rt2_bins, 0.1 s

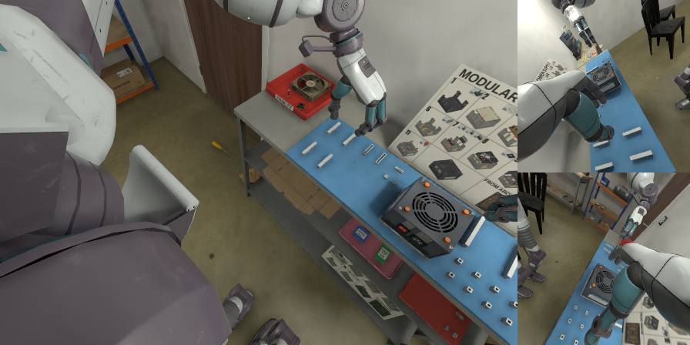R 502 -269 1096, -4 3 -100, 8 100 3, 119, tips 21 -36 139, 30 151 139, 6 151 141. L 574 152 1058, 0 -4 -100, 0 100 -4, 58, tips 21 -19 153, 30 -97 154, 6 -97 155. Base. Head 43 60. Camera 113 44 1502, 36 34 -87, 68 -73 0

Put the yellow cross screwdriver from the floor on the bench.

0 128 128 128 128 128 128 0 128 128 128 128 128 128 128 128 128 128 128 128 128 128 128 131 128 128 128 128 128 128 128 128 128 128 130 128 128 128
